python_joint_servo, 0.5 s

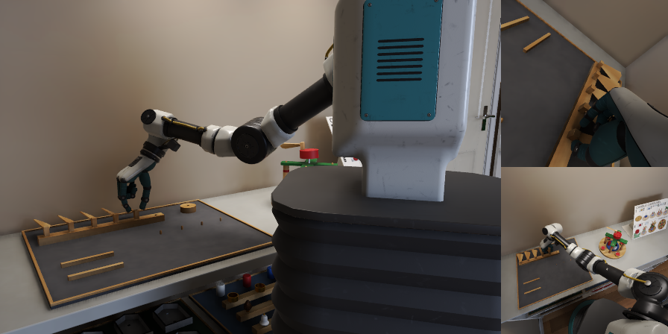R joints 49 16 53 44 -83 -58, 619 -291 879, -2 3 -100, 65 76 1, 12, tips 15 27 124, 15 65 126, 6 43 74, -10 40 66, -21 39 59. Torso joints 377. Base. Camera 38 653 1205, 25 -95 -20, -97 -26 0
arm.servo_j([0.854, 0.281, 0.918, 0.761, -1.449, -1.007])
arm.gripper.move(0.012)
arm.move_thumb(0.015, 0.027, 0.124)
arm.move_index(0.015, 0.065, 0.126)
arm.move_middle(0.006, 0.043, 0.074)
arm.move_ring(-0.010, 0.040, 0.066)
arm.move_little(-0.021, 0.039, 0.059)
torso.move(0.377)
base.move(0.000, 0.000, 0.000)

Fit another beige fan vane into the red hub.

arm.servo_j([0.845, 0.278, 0.906, 0.760, -1.423, -1.025])
arm.gripper.move(0.002)
arm.move_thumb(0.016, 0.034, 0.123)
arm.move_index(0.016, 0.058, 0.124)
arm.move_middle(0.006, 0.043, 0.071)
arm.move_ring(-0.009, 0.040, 0.063)
arm.move_little(-0.020, 0.039, 0.056)
